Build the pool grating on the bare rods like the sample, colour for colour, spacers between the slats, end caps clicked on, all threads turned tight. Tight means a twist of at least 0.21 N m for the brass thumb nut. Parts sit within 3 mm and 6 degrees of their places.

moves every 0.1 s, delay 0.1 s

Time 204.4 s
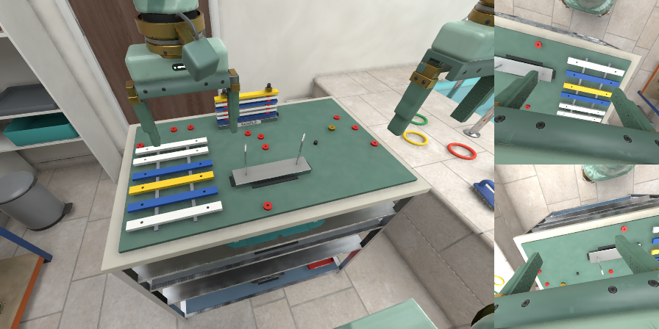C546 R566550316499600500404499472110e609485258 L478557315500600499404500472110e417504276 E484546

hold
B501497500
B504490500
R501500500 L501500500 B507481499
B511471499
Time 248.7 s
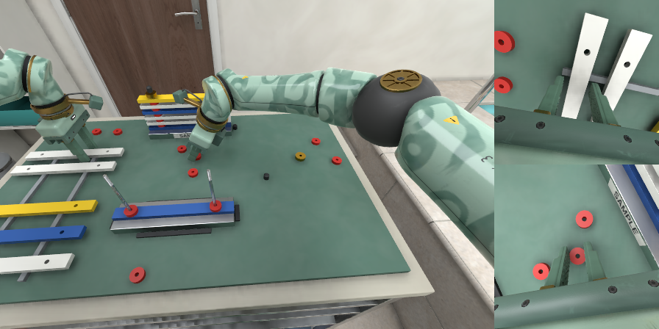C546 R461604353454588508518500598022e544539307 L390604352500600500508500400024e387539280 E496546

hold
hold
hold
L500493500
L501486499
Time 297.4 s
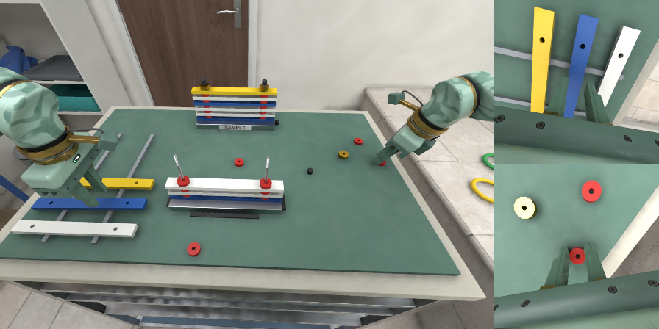C546 R586605350481596521573500568023e623532274 L421591312500600500497500400014e371543261 E496546

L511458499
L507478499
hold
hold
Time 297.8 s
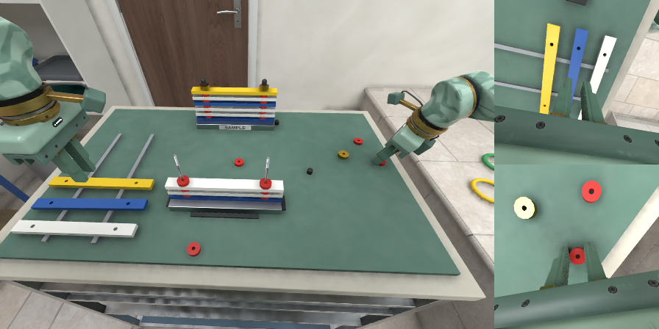C546 R586605350481596521573500568023e623532274 L424577311500600499497499400015e372538264 E496546

L500503500500500500526
L500508500
L499517500501499500500
L498525501
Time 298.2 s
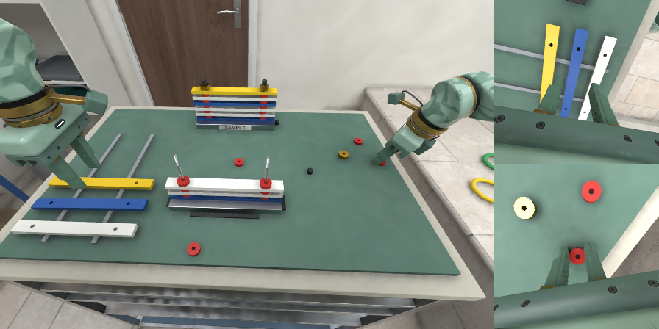C546 R586605350481596521573500568023e623532274 L424579312500600499497499400041e372539264 E496546

L497527501501499500500
L498526501
L499519500500499499500
L499511500
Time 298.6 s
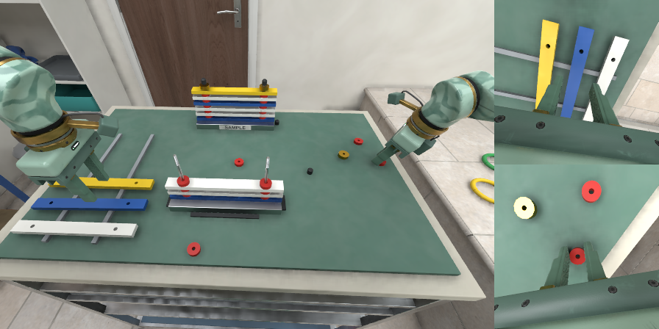C546 R586605350481596521573500568023e623532274 L423591312500600500499500400041e371545262 E496546

L499505500
hold
hold
hold
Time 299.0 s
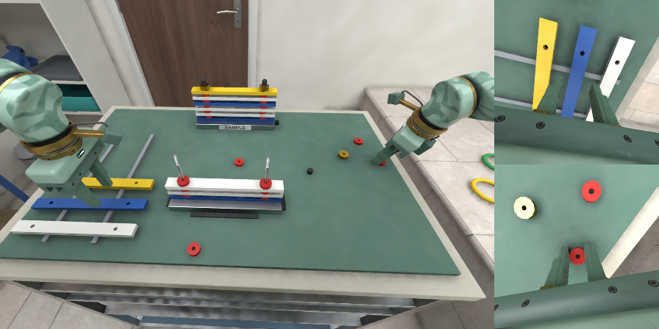C546 R586605350481596521573500568023e623532274 L423594312500600500499500400041e371546261 E496546

L498505499
L495511499
L494515500
L494517500
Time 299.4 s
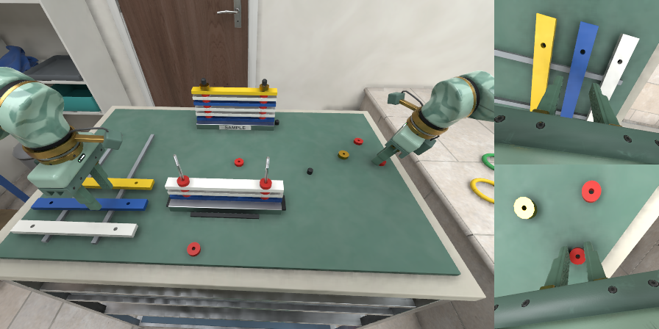C546 R586605350481596521573500568023e623532274 L421597312500600500499500400041e371547261 E496546

L497516500
L499513500501500501500
L500508500
L500504499500500500500
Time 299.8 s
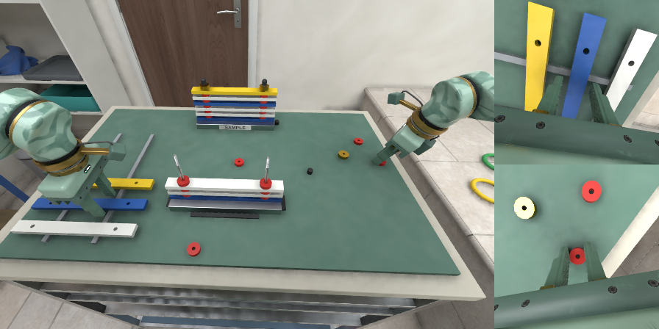C546 R586605350481596521573500568023e623532274 L420604312500600500499500400041e370550259 E496546

hold
hold
L500499500500500500474
hold
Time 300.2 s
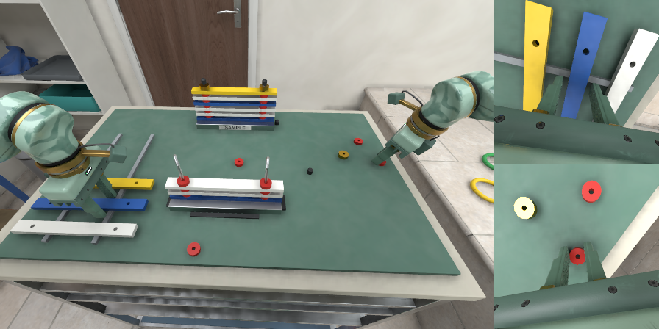C546 R586605350481596521573500568023e623532274 L420604312500600500499500400024e370550259 E496546

hold
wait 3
L500493500
L500486499
L502475499
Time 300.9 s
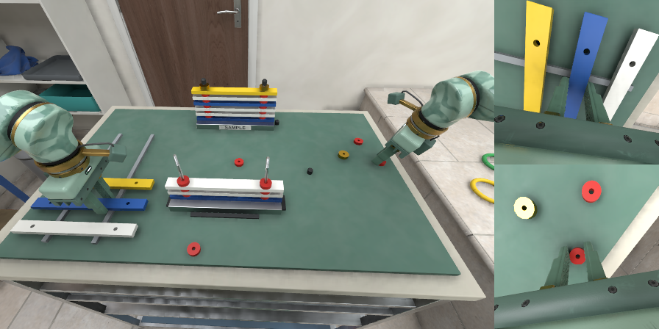C546 R586605350481596521573500568023e623532274 L420602312500600500499500400024e370549259 E496546

L505464499
L507455499499500500500
L509450499
L513450499499501500500
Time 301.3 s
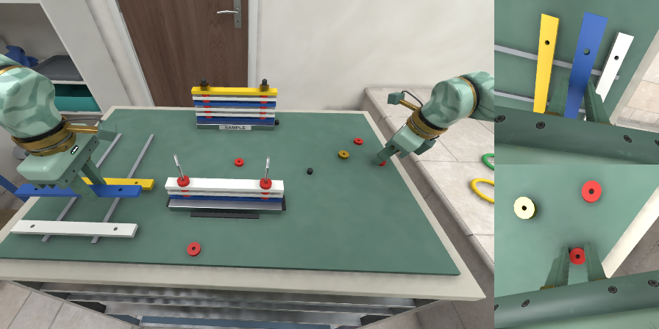C546 R586605350481596521573500568023e623532274 L422588312500600500499500400024e371543261 E496546

L520452499499501500500
L531460499498500500500
L541471499
L547484499499501500500
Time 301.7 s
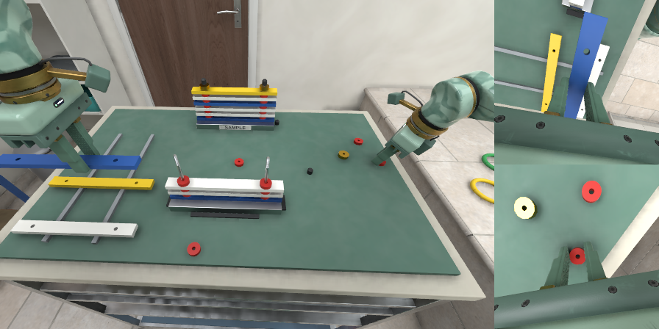C546 R586605350481596521573499568023e623532274 L431568312500600498499498400024e377533269 E496546

L551493499499501500500e534499533
L553497499
L553499499
L552500499499500499500
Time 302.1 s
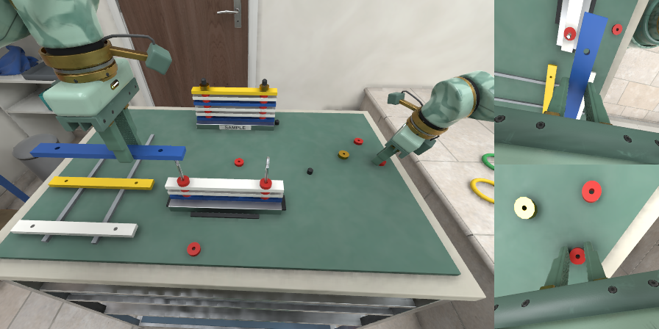C546 R586605350481596521573500568023e623532274 L456563312499600496498496400024e396530286 E496546

L552502499
L553503500499501500500
L552503500e547505518
L547503499e544506514
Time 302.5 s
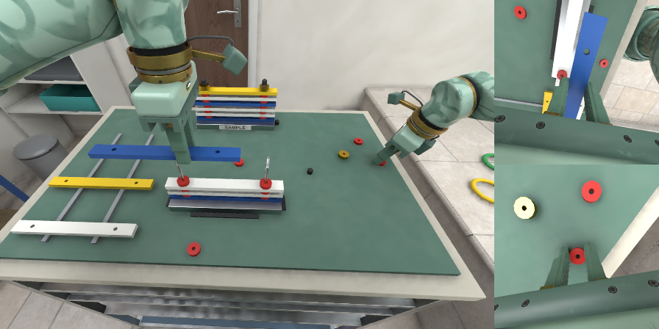C546 R586605350481596521573500568023e623532274 L476564312499600494497494400024e410530294 E496546

L539504499500500499500e536505509
L526505500e523504505
L513506501e510504502
L504504501
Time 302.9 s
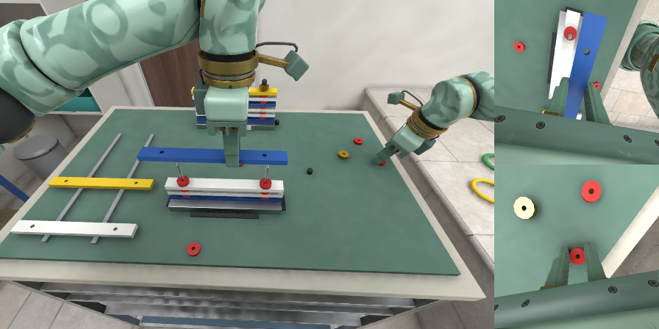C546 R586605350481596521573500568023e623532274 L493566311499600494497494400024e426532298 E496546

hold
hold
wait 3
L499500499
hold
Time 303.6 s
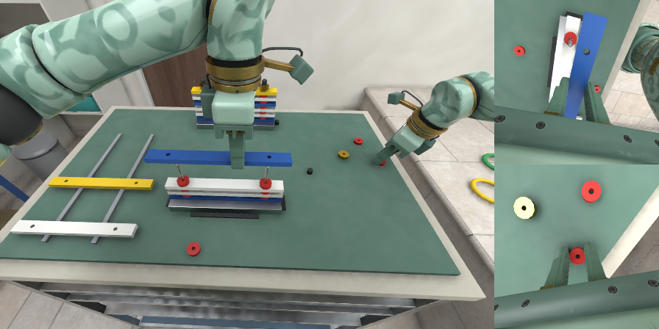C546 R586605350481596521573500568023e623532274 L494567312500600494497494400024e427532299 E496546

hold
hold
L500500504
L500500507
L500500509
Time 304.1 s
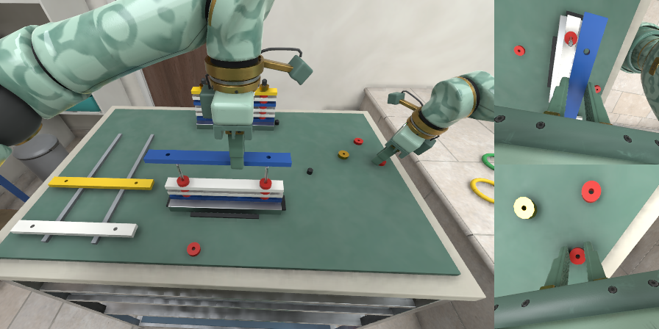C546 R586605350481596521573500568023e623532274 L494567312500600494497494400024e427532299 E496546

L501500509
L501501507
L500502505
L500502502
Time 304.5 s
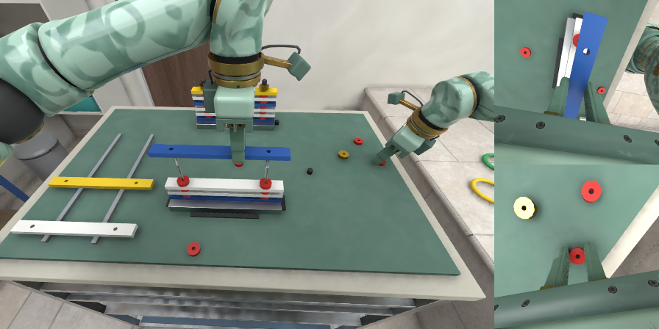C546 R586605350481596521573500568023e623532274 L494568316500600494497494400024e428532299 E496546

L500503500
L500505499
L499506500
L500509500
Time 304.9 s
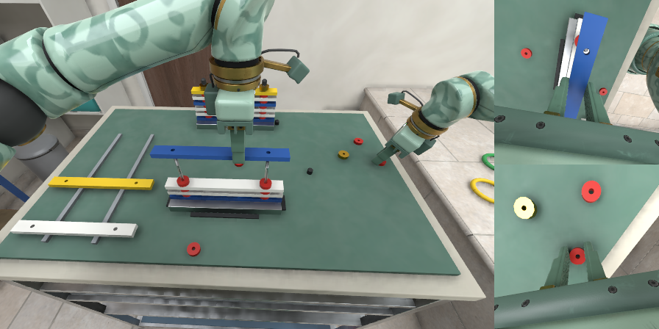C546 R586605350481596521573500568023e623532274 L495570317500600494497494400024e428533299 E496546

L500511501
L500511501
L500510501
L500508501
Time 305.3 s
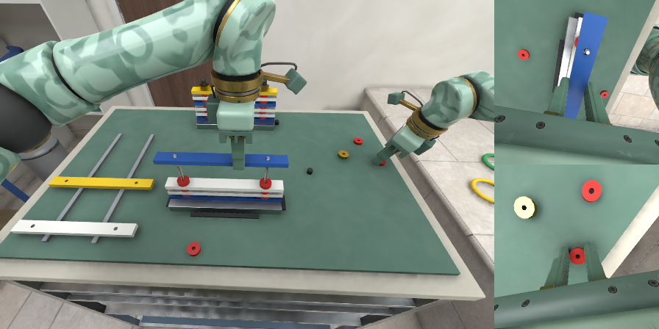C546 R586605350481596521573500568023e623532275 L495574317500600494497494400024e428536299 E496546

L499506501
L499504501
L498503501
hold
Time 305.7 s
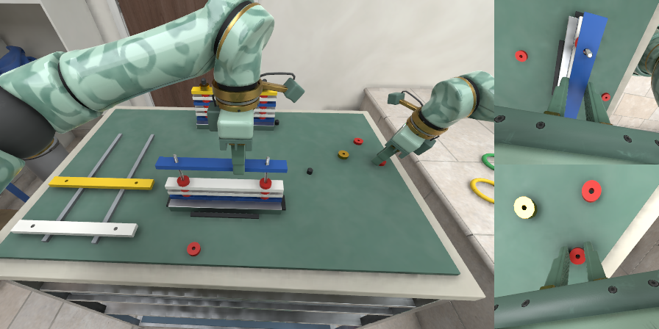C546 R586605350481596521573500568023e623532274 L494577317500600494497494400024e427538299 E496546

hold
hold
L499508501502500500500
L500516501504500500500
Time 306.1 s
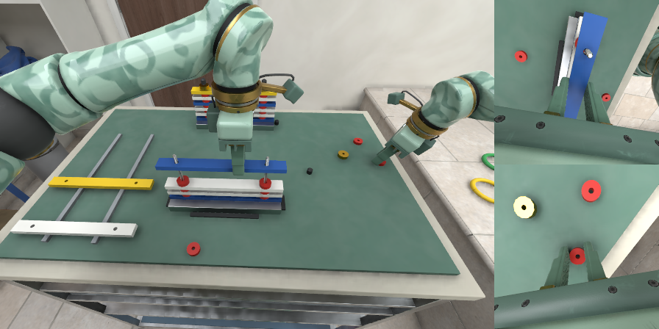C546 R586605350481596521573500568023e623532274 L494578317500600494497494400024e427538299 E496546

L500520500505500500500
L500520500504500500500
L500515500502500500500e499514499
L500509500
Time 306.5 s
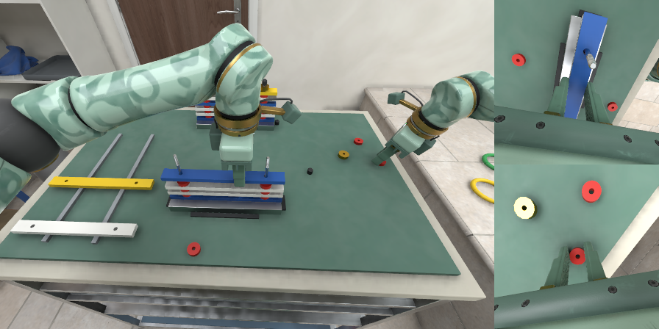C546 R586605350481596521573500568023e623532274 L494586317500600500497500400024e426543299 E496546

L500504500
hold
hold
R500493500 L500501500500500500514
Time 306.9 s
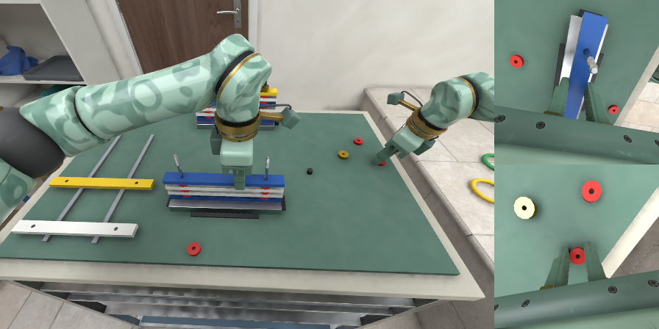C546 R586605351481596521573500568023e623532275 L495588317500600500497500400024e426546299 E496546

R497486499 L500500500
R487480493 L499494500
R474477487499500499500 L497485499
R464477482 L488476495
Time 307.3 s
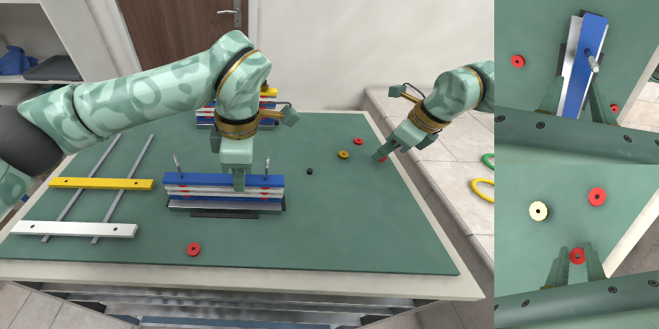C546 R582598348482596521573499568023e623530273 L494586317500600500497500400038e425546299 E496546

R457478479499500499500 L476469492500500500503
R454479477 L466466490
R454479477498500500500 L460466489
R455479478498500499500e486482512 L456471487e463484486
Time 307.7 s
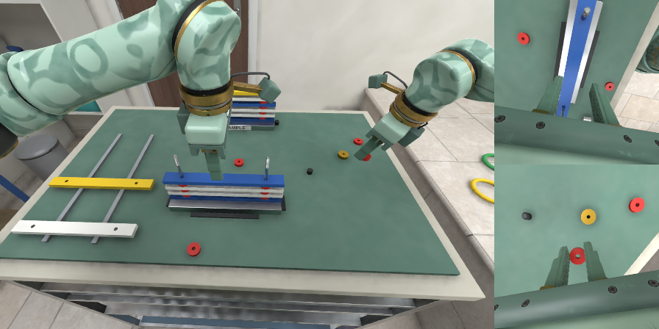C546 R561588338483597519573499568023e620524276 L481571313500600501497501400041e413535295 E496546

R454479478e482480514 L452476486e457489481
R454479477498500499500e480481515 L449485486e456493477
R455479477e478481516 L447492485e453497472
R455479478e475481516 L447501485e455502469
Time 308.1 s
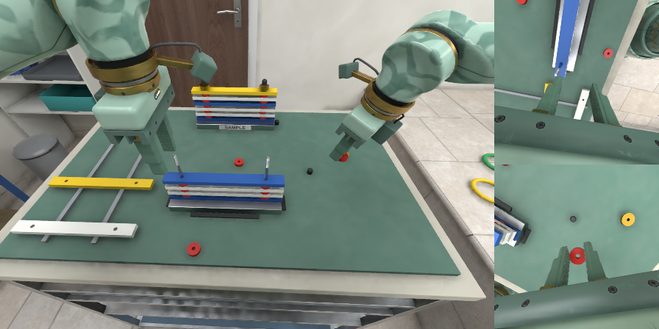C546 R544580330485597517573499568023e614517281 L462564308501600501497501400041e399532288 E496546

R455479478499499500500e473481515 L448510486
R455480478498499499500 L451520487
R456480479 L455528487
R459481480499500500500 L460535489
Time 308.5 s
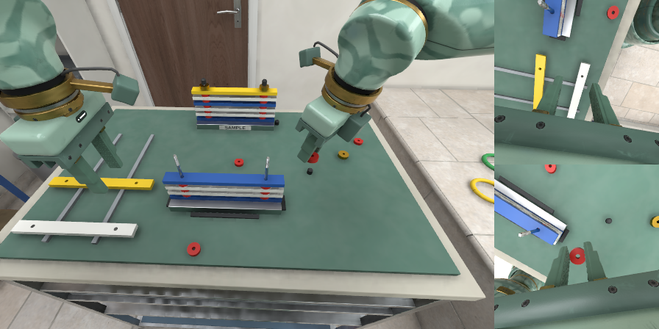C546 R524571320486598516573499568023e602508288 L440570302501600501497501400041e380535273 E496546

R465484483499500500500 L465539490
R476492488 L469538491
R487499493 L474535493
R495501497500500500500 L485527496
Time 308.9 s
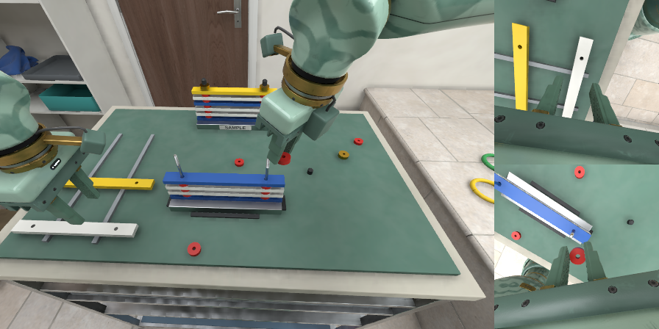C546 R511565314487598515573500568023e590503292 L425587298501600500497500400041e369543257 E496546

L494517498
L499508499
L500502500
hold
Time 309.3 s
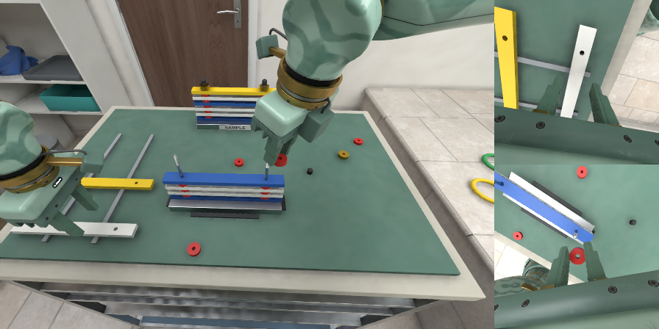C546 R510566313487598515573500568023e588503292 L422594297500600500497500400041e366546251 E496546

hold
hold
hold
L501499499
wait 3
R497500503 L498505500
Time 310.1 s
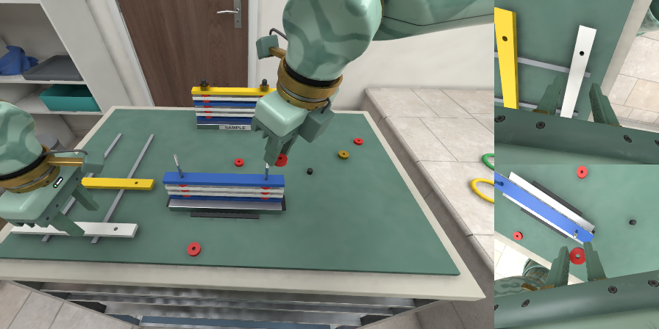C546 R510566313487598515573500568023e588503292 L422594297500600500497500400041e366546252 E496546

R494500507 L495510500
R492501509 L494515500
R492501509 L495517501
R493501507 L497515500
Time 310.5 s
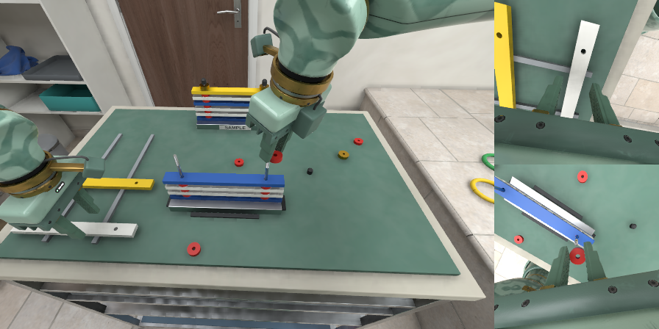C546 R507566316487598514573500568023e585503294 L421599297500600500497500400041e366548250 E496546

R495502505 L498512500
R498503502 L499508500
R500503500 L500504500500500500474
R500504499
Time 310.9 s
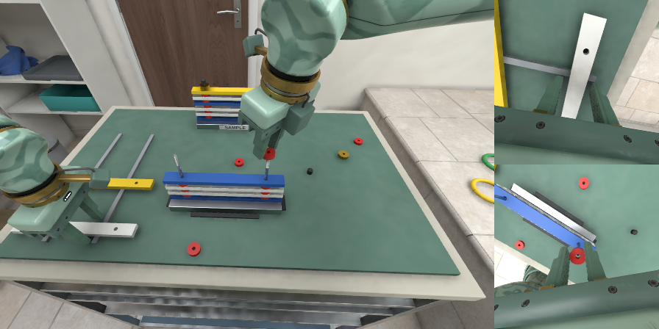C546 R505567318487598514573500568023e583504295 L420603298500600500497500400041e366549249 E496546

R500506499 L500500499
R500509500
R499511500
R499511500
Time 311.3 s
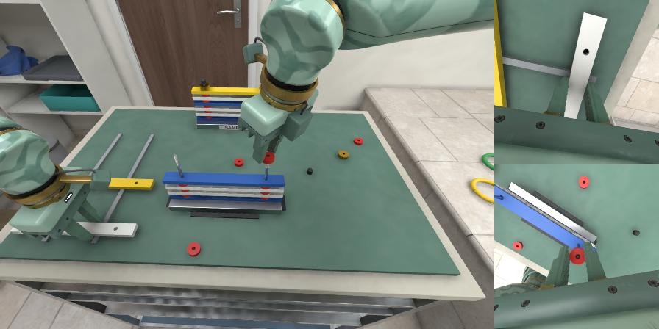C546 R505571318487598515573500568023e583506296 L420604298500600500497500400024e366550249 E496546

R500510500
R500509500
R500510500
R501515499503500503500
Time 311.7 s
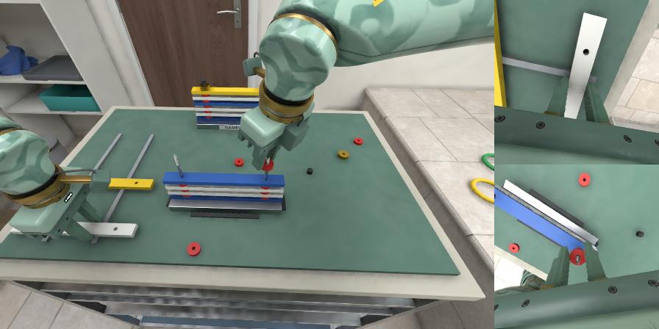C546 R505575319487598515573499568023e582508298 L420604298500600500497500400024e366550249 E496546

R501519499506500506500e512509500
R501517498504500505500
R500512498
R500506499
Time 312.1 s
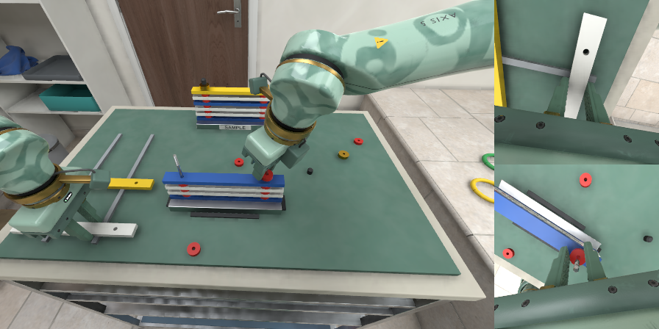C546 R505582318481596520573500568023e586511298 L420604297500600500497500400024e365550249 E496546

hold
R501500499500500500500
hold
R500500499500500500518
hold
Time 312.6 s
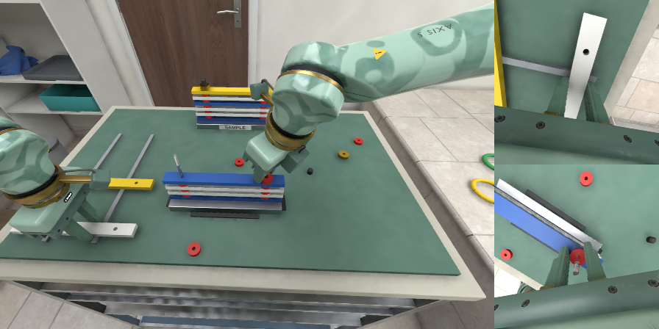C546 R505584318481596521573500568022e586512298 L420604297500600500497500400024e366550249 E496546

hold
hold
R501499499
R502495498
R505489495
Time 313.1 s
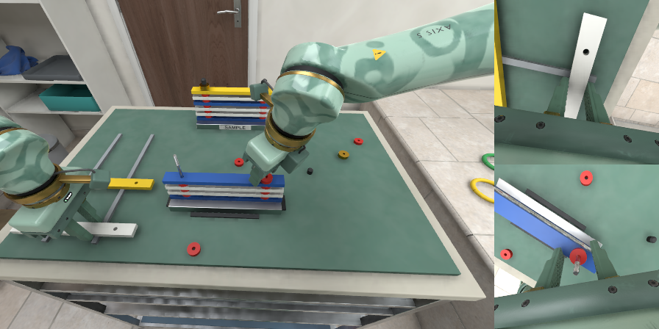C546 R506583318481596520573500568040e586512298 L420604297500600500497500400024e366550249 E496546

R511482487
R515475481500500500503
R508465484
R495460489
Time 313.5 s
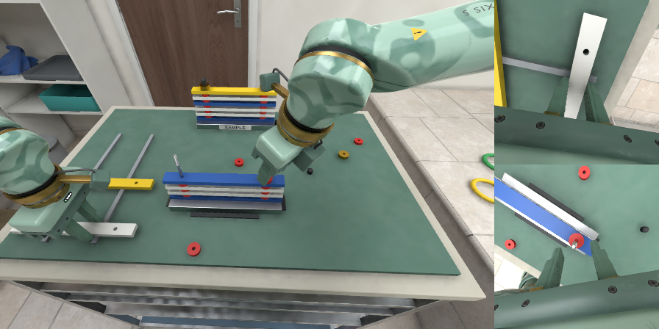C546 R510576313481596521573500568042e591508294 L420604298500600500497500400024e366550249 E496546

R476472486
R461488479
R455497476e453487509
R454500475
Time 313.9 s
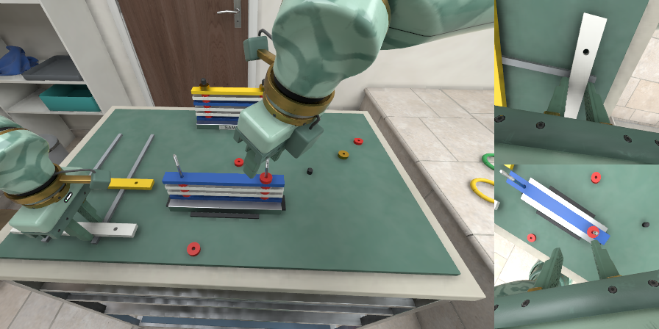C546 R498564305481596520573500568043e578499294 L420604297500600500497500400024e366550249 E496546

R455501475
R456503476
R459513478
R466526482
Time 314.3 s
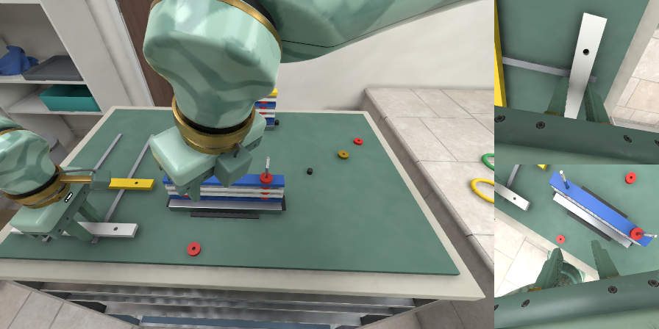C546 R479566294482596520573500568043e556498296 L420604298500600500497500400024e366550249 E496546

R479539489
R491546495
R498545498
R500540499
